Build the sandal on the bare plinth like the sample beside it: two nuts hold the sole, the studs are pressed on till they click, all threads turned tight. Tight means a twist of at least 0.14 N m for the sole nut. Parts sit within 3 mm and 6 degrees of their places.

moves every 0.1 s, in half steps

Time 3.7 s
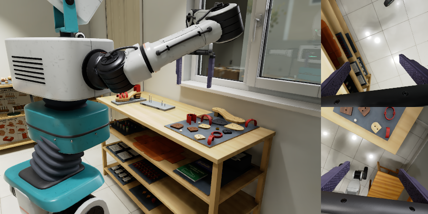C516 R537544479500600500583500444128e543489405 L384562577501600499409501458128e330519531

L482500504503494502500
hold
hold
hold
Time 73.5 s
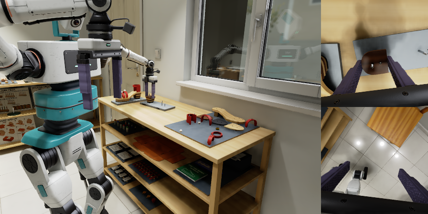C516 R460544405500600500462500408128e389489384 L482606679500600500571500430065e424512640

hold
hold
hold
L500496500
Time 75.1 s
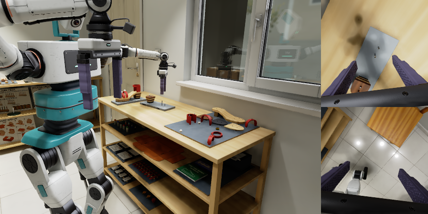C516 R460544405500600500462500408128e389489384 L508591655500600500482500402093e436514638

L548504454500552500500
L540502465498542499500
L530502475498530499500
L522502481500520500500
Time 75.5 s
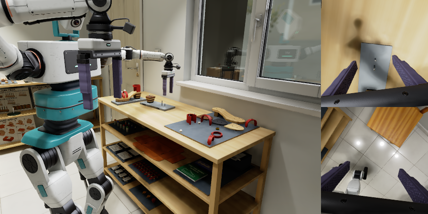C516 R460544405500600500462500408128e389489384 L518591646500600500449500414093e443518636

L510502490500512500500
L502500497
hold
hold
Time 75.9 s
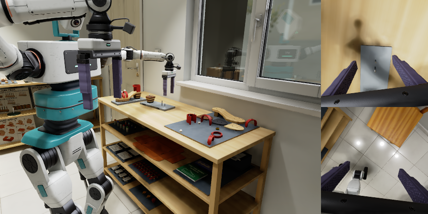C516 R460544405500600500462500408128e389489384 L519591646500600500446500416093e444519635

B501500499
B508500491
B521500476
R502502497 L504500495 B536499459
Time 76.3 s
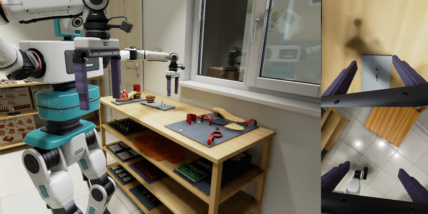C516 R460543399500600500457500410128e388489383 L530591637500600499442500418093e452519632

L508502493 B548497445
R501504496 B555497437
B557497434
B555497436
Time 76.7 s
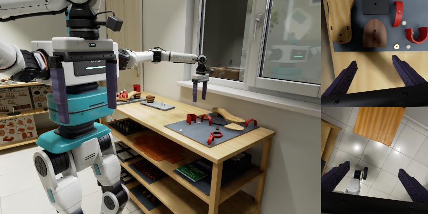C516 R458544374500600500441500419128e384489373 L573591594500600500428500431093e493519606

B549497443
B539498454
R499498502 B526499469
B511499487
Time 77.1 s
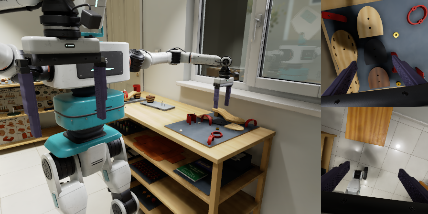C516 R454544358500600500431500427128e380489366 L595591563499600500420500440093e521519581

R501496506 L497500508
hold
L499500502
hold
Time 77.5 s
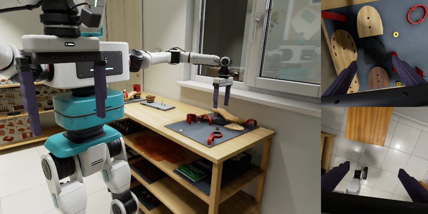C516 R454544360500600500432500427128e381489365 L594591565500600500420500440093e521519581

hold
hold
L500518500
L498536499
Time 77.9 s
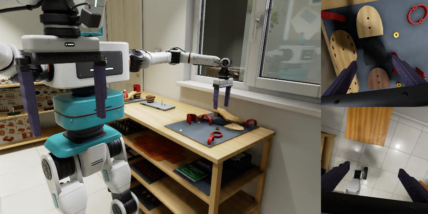C516 R454544359500600500432500427128e381489365 L594594564500600500420500440093e521519581

L498538499
L498528499
L500516500
L500506500500498500500
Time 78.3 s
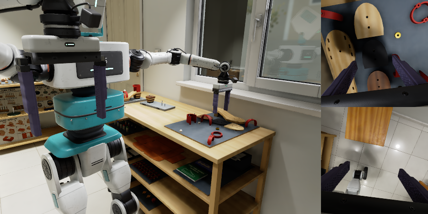C516 R454544359500600500432500427128e381489365 L594599564500600500420500440093e522520580

hold
hold
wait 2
L499500502
hold
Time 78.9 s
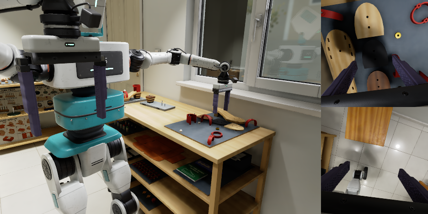C516 R454544359500600500432500427128e381489365 L594599564500600500421500439093e521520580

L499500502
hold
hold
L500518500
L500536500
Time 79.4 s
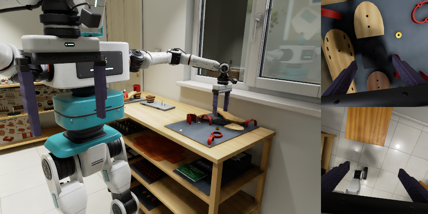C516 R454544359500600500432500427128e381489365 L594600564500600500421500439093e522520580

L500550500
L500556500
L500550500
L500540500
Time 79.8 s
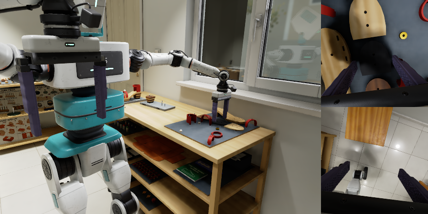C516 R454544359500600500432500427128e381489365 L593612564499600500421499439093e523522578

L501530498
L500524500
hold
hold
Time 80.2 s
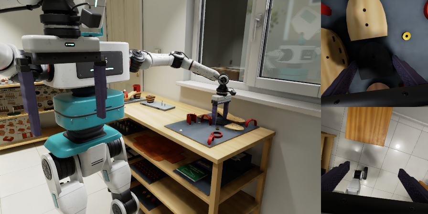C516 R454544359500600500432500427128e381489365 L594617564500600500421500439093e524523577

L500500500
L500500500500500500460
L500500500500500500460
L500500500500500500460
hold
L500500500500500500460
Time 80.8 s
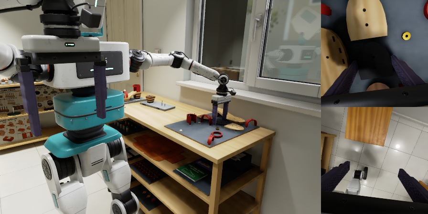C516 R454544359500600500432500427128e381489365 L593617564500600500421500439087e524523577

L500500500500500500490
L500500500500500500490
L500500500500500500490
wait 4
L500476500
L500448500
L495420506500502500500
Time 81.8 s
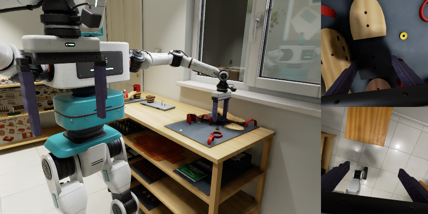C516 R454544359500600500432500427128e381489365 L593609564500600500420500439087e523522579

L488410519500506500500
L470426545500512500500
L455454569499516502500
L452474572499516502500e452468533
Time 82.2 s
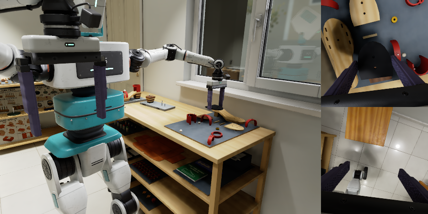C516 R454544359500600500432500427128e381489365 L586595575500600500415500447087e515514585

L460484562499516502500e460478525
L471490544499512502500e472486516
L481492531502508501500e480490510
L489496517
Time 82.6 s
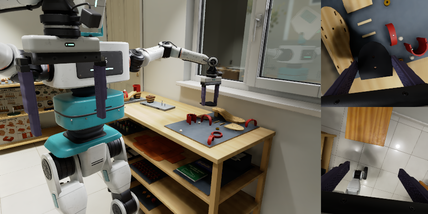C516 R454544359500600500432500427128e381489365 L580593584500600500411500455087e508510590

hold
hold
hold
B496500505
B485500517
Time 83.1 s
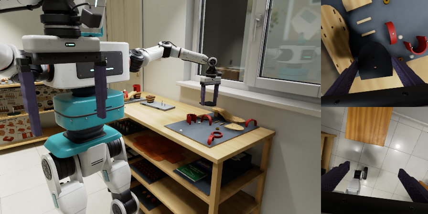C516 R455544360500600500432500427128e381489366 L580593585499600500411500454087e507510590

B470499534
R498496506 L495498506 B456498550
B447497560
L498498503 B444497563
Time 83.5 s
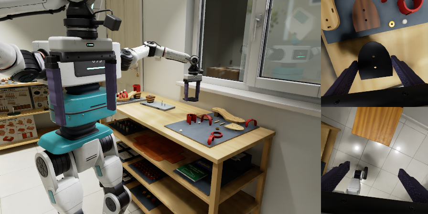C516 R459544377500600500443500418128e385489373 L551593618499600500418500442087e478510613

R500500500 B447497561
B454498553
B465498540
L502500497 B480499523
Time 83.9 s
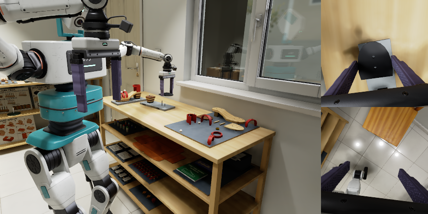C516 R460543398500600500456500410128e388489382 L512593651500600499429500430087e441510633

R502504494 L504500495
R502504494 L508500493
hold
L499500502
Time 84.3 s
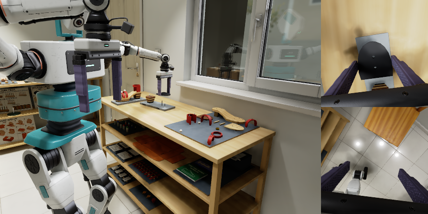C516 R460544399500600500458500409128e388489382 L510593652499600500429500429087e439510634

hold
hold
hold
hold
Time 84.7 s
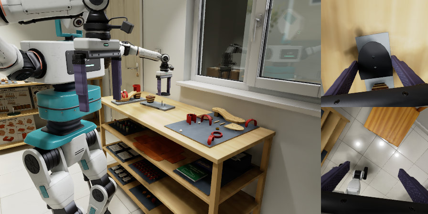C516 R460544399500600500458500409128e388489382 L510593652500600500430500429087e439510635

hold
L496520502
L494540505
L496546505
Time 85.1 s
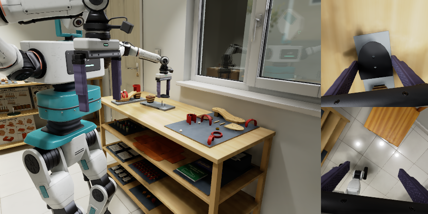C516 R460544399500600500458500409128e388489382 L509599653500600500430499429087e439510635

L499542502
L500532500
L500522500
hold
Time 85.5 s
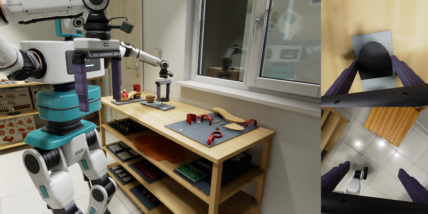C516 R460544399500600500458500409128e388489382 L509605653500600500430500429087e441512634

L500504500
hold
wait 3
L501498498
hold
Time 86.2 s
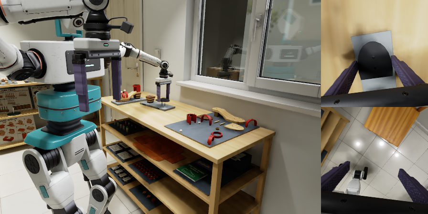C516 R460544399500600500458500409128e388489382 L509605653500600500430500429087e441512634

hold
hold
L500504500500498500500
L501508498
L501510498
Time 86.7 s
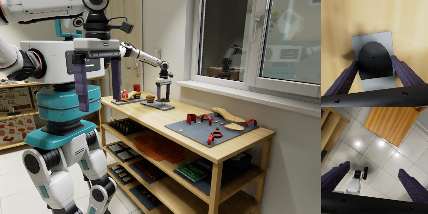C516 R460544399500600500458500409128e388489382 L509606653500600500430500428087e442512634

L500510500
L500506500
hold
L500500500
hold
L500502500
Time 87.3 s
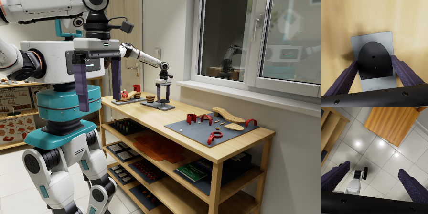C516 R460544399500600500458500409128e388489382 L509608653500600500430500428087e442512634

L500516500
L500530500
L500534500
L500534500
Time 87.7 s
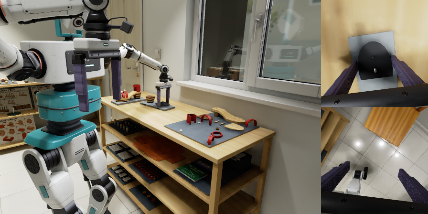C516 R460544399500600500458500409128e388489382 L509613653500600500430499428087e444513634

L500526500
L500516500
L500508500
hold
hold
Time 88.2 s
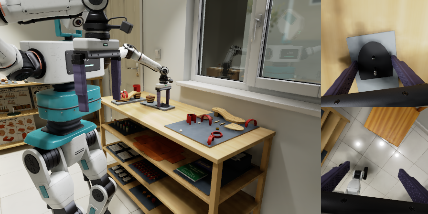C516 R460544399500600500458500409128e388489382 L509616653500600500430500428087e445514633

L500504500
L500502500500500500510
L500500500
hold
hold
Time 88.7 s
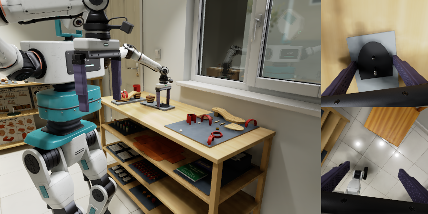C516 R460544399500600500458500409128e388489382 L509616653500600500430500428097e445514634

L500498500
L500480500
L500458500
L500448500
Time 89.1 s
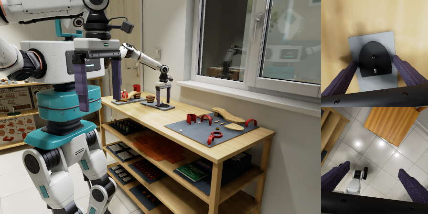C516 R460544399500600500458500409128e388489382 L509611653500600500430500428097e443513634

L500446500
L500446500e486494505
L500448500e486500505
L502454501e489494501
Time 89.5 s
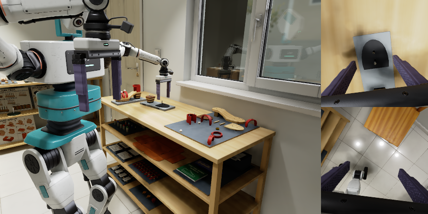C516 R460544399500600500458500409128e388489382 L509601653500600500430500428097e439511635

L500464500e494494501
L498480499
L500494500
hold
